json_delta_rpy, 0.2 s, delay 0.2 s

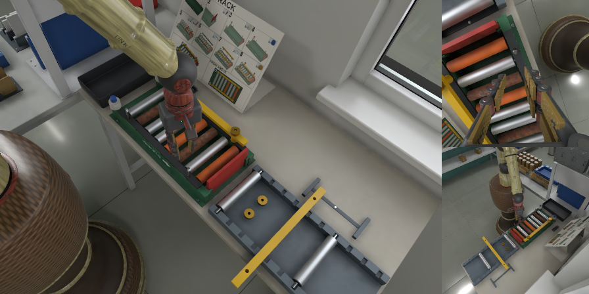R 422 -290 943, -1 -1 -100, -86 52 0, 34. Camera 58 -618 1694, 48 27 -84, 57 -82 6

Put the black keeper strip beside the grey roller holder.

{"arm": {"position": {"x": -0.1, "y": 37.4, "z": -11.0}, "rotation": {"roll": 0.2, "pitch": 0.0, "yaw": 7.3}}}
